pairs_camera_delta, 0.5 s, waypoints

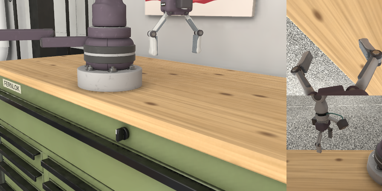R 63 -85 624, 0 97 24, 92 -10 38, 82. Camera 1173, 1 -97 -25

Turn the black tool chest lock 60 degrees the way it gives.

position x=-98 y=+42 z=-28 rotation rx=-15.8 ry=-44.5 rz=-24.6 grip=-18
